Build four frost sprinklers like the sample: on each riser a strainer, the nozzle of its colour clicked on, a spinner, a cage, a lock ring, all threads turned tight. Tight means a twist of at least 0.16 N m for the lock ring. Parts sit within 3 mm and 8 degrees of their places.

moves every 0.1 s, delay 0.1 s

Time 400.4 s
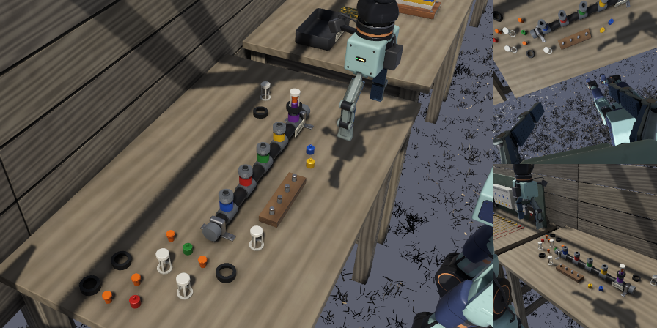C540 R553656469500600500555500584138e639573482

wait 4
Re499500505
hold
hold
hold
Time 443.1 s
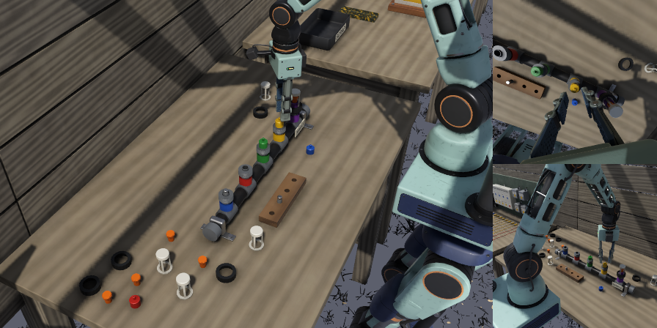C540 R526709554500600500480500598035e584583520

R538515499
R535529498
R528537498
R518538499
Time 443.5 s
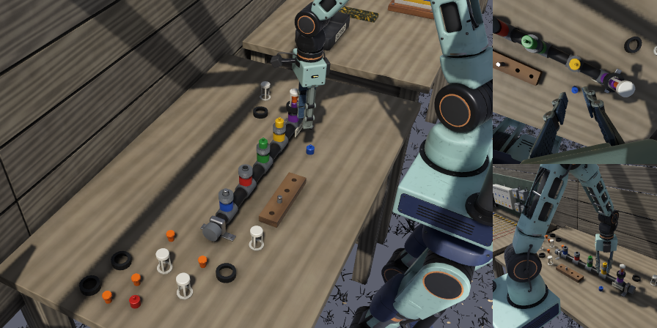C540 R540720553500600500480500598038e586582522

R510535500
R503525500
R501516500
R501508500
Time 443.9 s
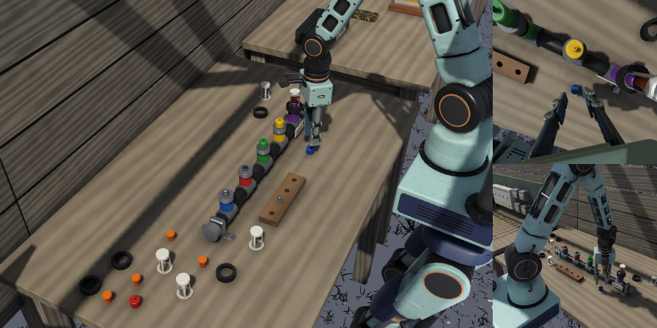C540 R543732553500600500480500598038e581587528

R500504500
hold
hold
hold
R500504500
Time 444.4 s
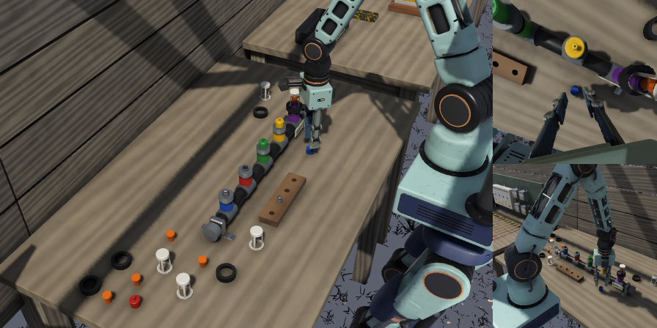C540 R543733553500600500480500598038e580588528

R500509500
R500512500
R500514500
R500512500
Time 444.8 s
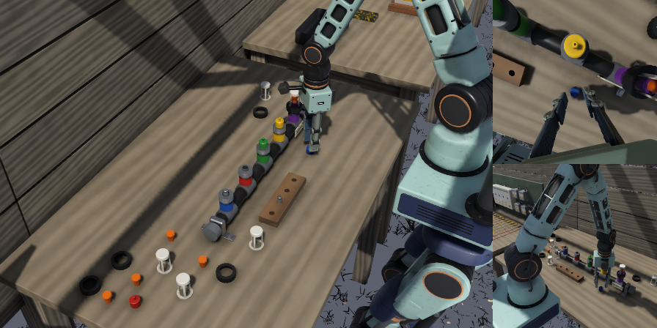C540 R543737553500600500480500598038e577590530

R501509500
R500505500
hold
R500501500
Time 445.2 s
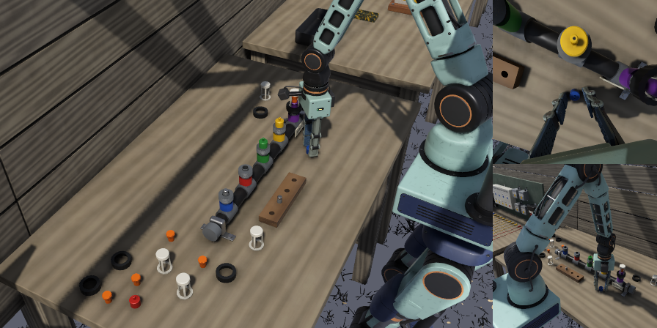C540 R543741553500600500480500598038e576592532

R500500500500500500463
hold
R500500500
hold
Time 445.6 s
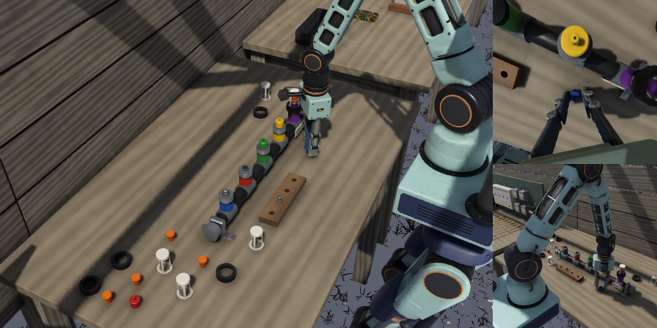C540 R543741553500600500480500598022e576592532

hold
hold
hold
hold
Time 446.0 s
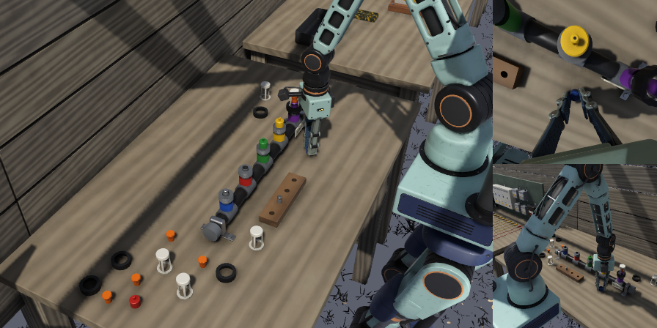C540 R543741553500600500480500598021e576592532

R500491499
R498480498
R494468492
R488461486
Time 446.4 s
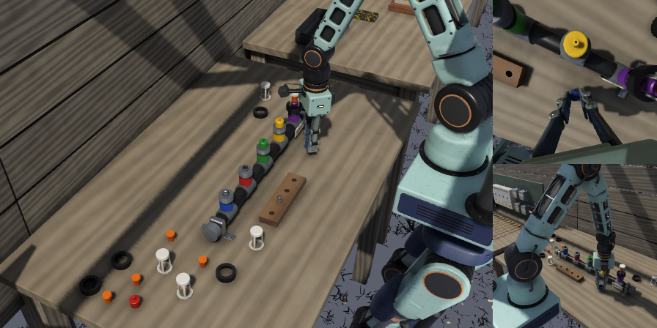C540 R543735552500600500480500598021e580587527

R482460479
R477465474
R473470469
R472474467
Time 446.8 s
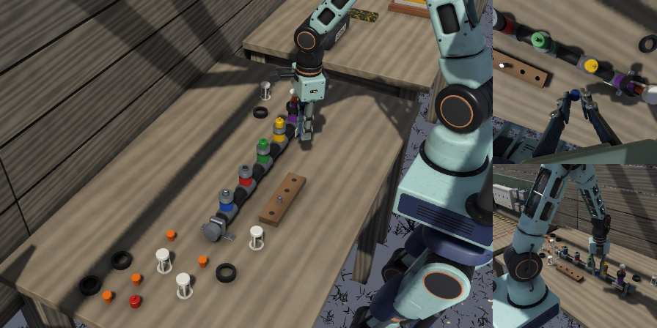C540 R534718543500600501480499598021e584581515

R471477466
R470480465
R469484465
R468486463
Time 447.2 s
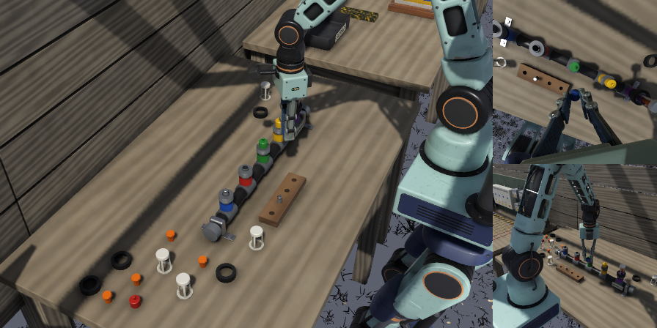C540 R521708528501600501480499598021e582580509

R468489463
R468491463
R468493463
R468496462
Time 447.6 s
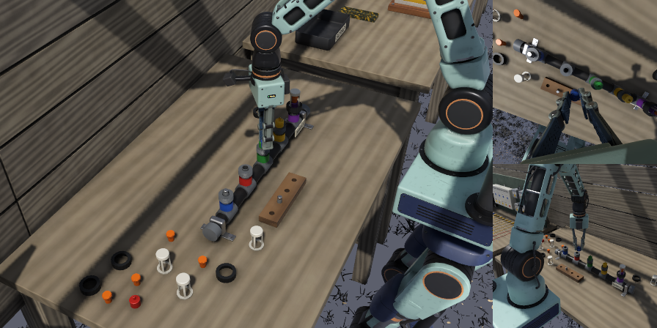C540 R506704512501600501480500598021e575582505

R467499462
R468503463
R470509466
R475514472
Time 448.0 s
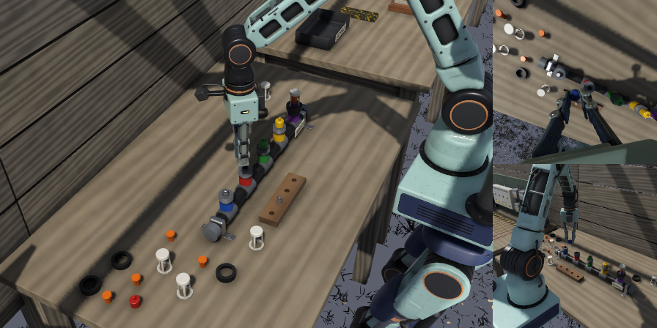C540 R491704495501600501480500598021e563588501

R484515482
R492515491499500501500
R498510497
R500505500
